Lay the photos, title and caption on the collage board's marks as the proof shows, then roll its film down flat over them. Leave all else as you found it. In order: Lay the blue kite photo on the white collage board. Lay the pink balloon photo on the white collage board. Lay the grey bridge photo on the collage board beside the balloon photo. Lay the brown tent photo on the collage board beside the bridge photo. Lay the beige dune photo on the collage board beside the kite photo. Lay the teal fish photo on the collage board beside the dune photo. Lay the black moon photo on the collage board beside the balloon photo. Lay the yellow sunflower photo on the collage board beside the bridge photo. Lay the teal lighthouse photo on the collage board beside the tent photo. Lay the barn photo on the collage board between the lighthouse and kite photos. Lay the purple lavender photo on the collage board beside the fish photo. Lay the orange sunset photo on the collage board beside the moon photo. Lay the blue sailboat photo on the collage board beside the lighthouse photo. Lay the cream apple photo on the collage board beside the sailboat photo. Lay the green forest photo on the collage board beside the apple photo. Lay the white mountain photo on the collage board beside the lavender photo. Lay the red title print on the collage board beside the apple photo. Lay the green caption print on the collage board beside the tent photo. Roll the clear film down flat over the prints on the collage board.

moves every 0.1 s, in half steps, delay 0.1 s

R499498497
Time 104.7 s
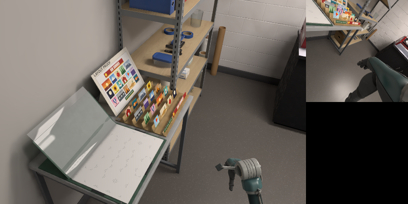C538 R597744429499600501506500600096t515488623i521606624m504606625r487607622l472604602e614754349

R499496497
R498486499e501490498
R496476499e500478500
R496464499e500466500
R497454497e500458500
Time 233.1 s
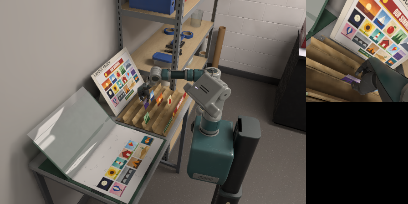C538 R499755580517598492417519552009t515530625i515564625m506543574r490541566l479539559e593697560

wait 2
Rt500506500i500495500
hold
Rt500506500i500495500
Rt500506500i501494500
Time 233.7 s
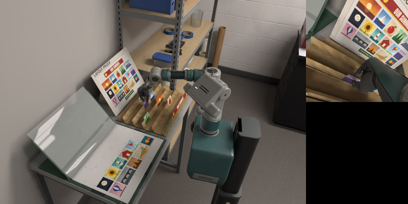C538 R499755580517598492417519552001t515535625i516559626m506543574r490541566l479539559e593697560

Rt500505500i501495500
Rt500505500i501494500
Rt500504500i500495500
Rt500505498i500495498m500500499r500500499l500501499
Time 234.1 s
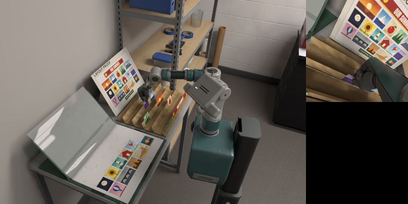C538 R499755579517598492417519552000t515539625i517554626m506543574r490541566l479539559e593697560

R501484496t501506497i501495497m501500497r500500497l500500498
R504458495t501508497i501494498l501500497
R504430489t501509498i501495498m500500497r500500497l501500497
R503408478t501507499m500500497r500500497
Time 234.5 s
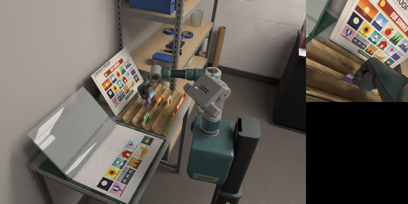C538 R499748579517598492417519552000t515541624i516552626m507544571r490541563l479539557e594697560

R494420452497498491500t500506499m500500497l500501498
R482454419490498478500t500507498i501493498m500500497r500501498
R474488393486500470500l500501499
R470502383487500468500t501507498m500501498r499501498l500501499
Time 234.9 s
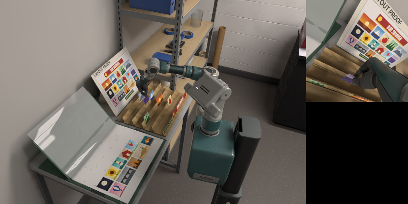C538 R497737567526596488418528550000t515542625i516553626m506544568r490541560l479540555e589697561

R470504383487500468500
R472504384487500468500
R474510384487500468500
R474516384487498468500
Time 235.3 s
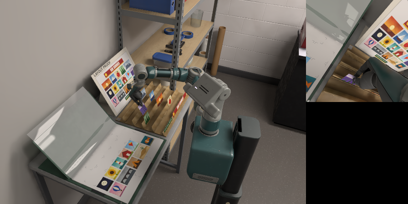C538 R491738541548585479429552547000t515542625i516553626m506545567r490542559l478541554e564699562

R476528387487498468500
R476542391487500468500
R480558405486500470500
R485568424490500474500e432488476
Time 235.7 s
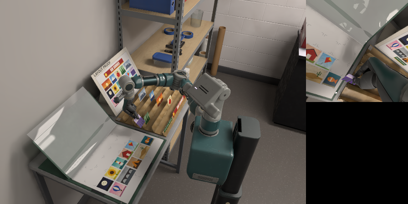C538 R487744521564572473440569541000t515542625i516553626m506545567r490542559l478541554e549702559

R491568449493500483500e457482484
R497558472
R502546488498500499500
R501520496
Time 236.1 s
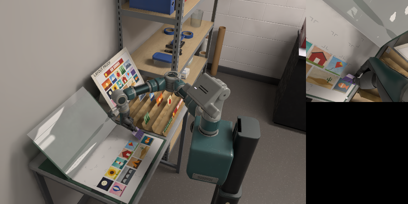C538 R486757511571563470448577538000t515542625i516553626m506545567r490542559l478541554e538702555

hold
R501498496
hold
R501502498500502500500
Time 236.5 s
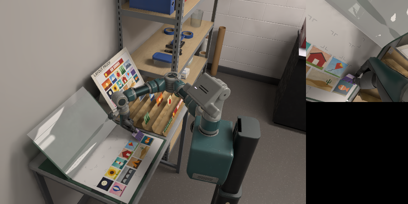C538 R486759511571563470448577538000t515542625i516553626m506545567r490542559l478541554e538703555

R501508498
R501510498500502500500
hold
hold
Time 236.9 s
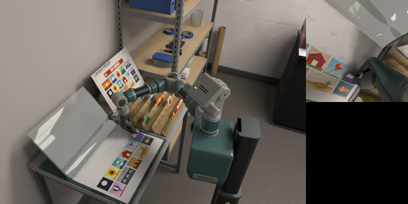C538 R486760511571563469449577538000t515542625i516553626m506545567r490542559l478541554e538704555

hold
R499498497
hold
hold
R501500498
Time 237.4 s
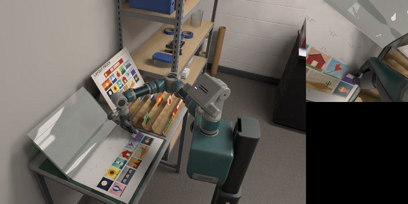C538 R485760511571563469449577538000t515542625i516553626m506545567r490542559l478541554e538704555

hold
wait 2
Rt501503499i501496499
Rt500499500i500499500
Ri500501500
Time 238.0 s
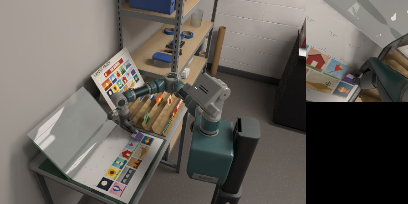C538 R485760511571563469449577538000t515542625i516553626m506545567r490542559l478541554e538704555

Rt500499500i500502500
Rt500499500i499503500
Rt500498499i499505500
Rt500492499i498513500m500499503r500500502l500500502
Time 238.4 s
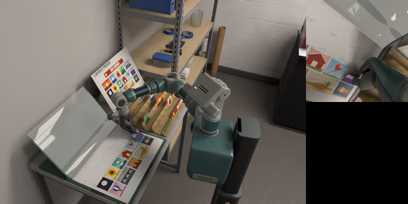C538 R485760511571563469449577538000t515538625i517552626m506545567r490542559l478541554e538704555

Rt500489499i498517498m500499505l501498503
Rt501492499i499512498m500500505l500498503
Rt501497500i500504499m500500502r500500502l501499503
Rm500500502r500500502l500500502
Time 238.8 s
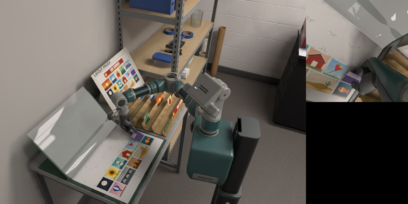C538 R485760511571563469449577538010t515529624i515566624m506544571r490541561l479539556e538704555

Ri500497501m500500502
Rr500500502l500500502
Rm500500502r500500502
R481490506504500508500
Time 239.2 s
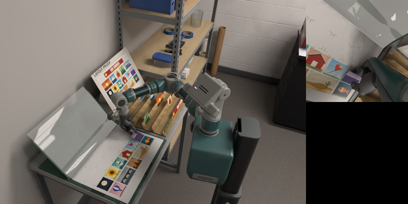C538 R485760511571563469449577538010t515530624i515564626m507544573r490541564l478539559e538704555

R446476525510500520500r500499501
R445450539512500527500r500499501
R487424548511500525500
R532424563510500522500
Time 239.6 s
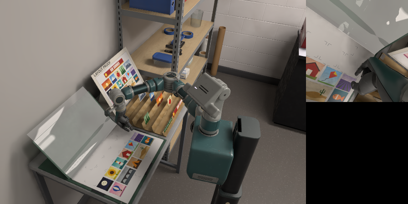C538 R476754517562574473439567542009t515530624i515564626m507544574r490541565l478539560e539700556

R554448579510500520500
R561476591508500520500
R562490596509500518500
R562496596509500518500
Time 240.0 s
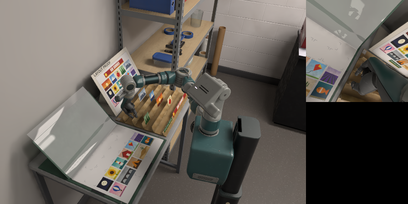C538 R485745532552583478431556546009t515530624i515564626m507544574r490540566l478539560e555698561

R562498594509500518500
R564498596508500520500
R564498596508500520500
R564498596507500517500
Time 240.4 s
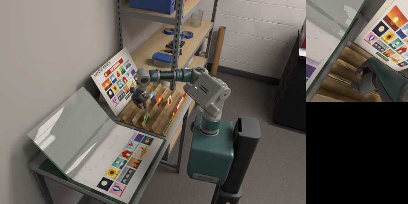C538 R499745556538591483424541550009t515530624i515564626m507544574r490540566l478539560e584698562

R564498596509500518500
R563496598508500520500
R564498596508500520500
R560508589509500518500
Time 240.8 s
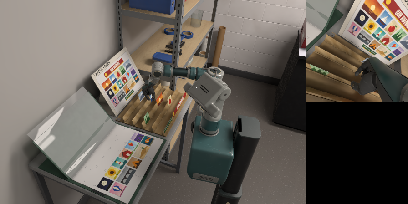C538 R509745574528595488420530551009t515530624i515564626m507544574r490540566l478539560e598696559

R556528575508500515500
R542542551505500510500
R524546523503500505500
R508536501e509522499
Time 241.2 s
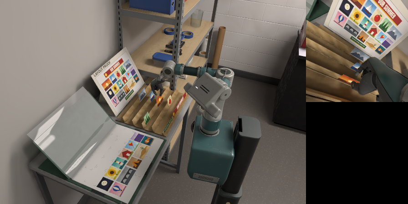C538 R520750590518598492417519552009t515530624i515564626m507544574r490540566l478539560e610695554

R502518494e506526502
hold
hold
hold
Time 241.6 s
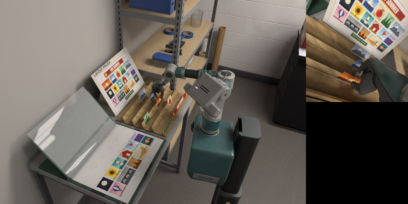C538 R521755590517598493417518552009t515530624i515564626m507544574r490540566l478539560e611698553

Rt500505500i501494500
hold
Ri500494500
Rt499505500i500494500
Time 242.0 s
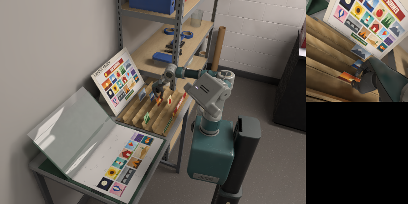C538 R521755590517598493417518552002t516534624i516558626m507544574r490540566l478539560e611698553

Ri500494500
Rt500504500i501494500
Rt500505500i501495499
Rt500505500
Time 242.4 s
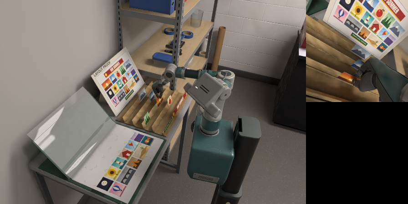C538 R521755590517598493417518552000t515538624i516553626m507544574r490540566l478539560e611698553

R501486496t500501499
R501462496t501506498i501495499m500500498r500500499l501500499
R501432490t501507497i501494498m500500497r500500497l501500497
R498408480t501509498i501494498
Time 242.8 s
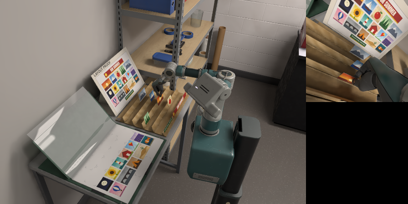C538 R521748590517598493417518552000t515539624i517550625m507544573r490540565l479539559e612697553

R484416457499500497500m500500497r500500497
R462452429497500491500t501507498m500500497r500500497l500500498
R444486406494500486500
R436500399494500486500m500500497r500501498l500501498
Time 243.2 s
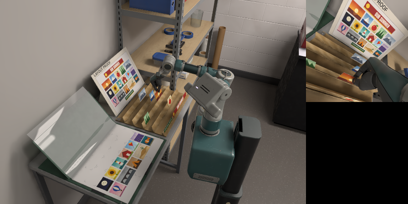C538 R517737580521597491418522552000t515540625i517551625m507544570r490540561l479539556e609697555

R436502399494500487500
R438502400494500487500
R438502398494500486500
R438502398494500487500
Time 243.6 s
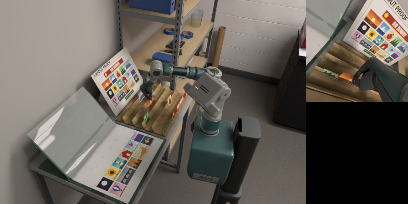C538 R504737559530595487420532551000t515540624i517551625m507544567r490541560l478540555e593697560

R438502398494500487500
R440504399494498487500
R440504399495498488500
R440506399495500488500
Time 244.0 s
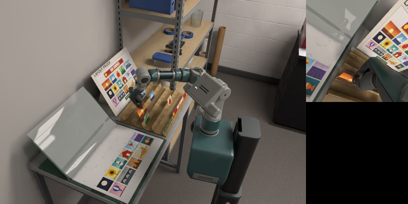C538 R491738539539591484423541549000t515540624i517551625m507544567r490541560l478540555e571698562

R440508399494500487500
R442510399494500487500
R442512399495500488500
R443514397495500488500
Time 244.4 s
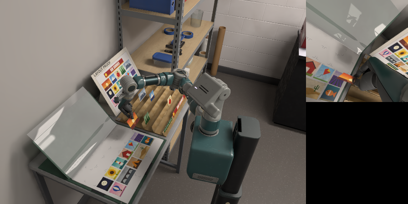C538 R477740515548586480428551547000t515540624i517551625m507544567r490541560l478540555e542700557

R443514397494500487500e400476453
R445516398494500487500e404472446
R444512400495500488500
R444516400495500488500
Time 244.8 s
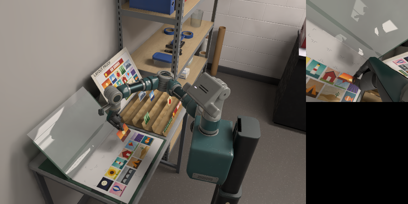C538 R467743497555580477433559545000t515540624i517551625m507544567r490541560l478540555e526697549

R442516399495500490500
R442516399495500490500
R445516398495502488500
R445514398495502488500e429504399
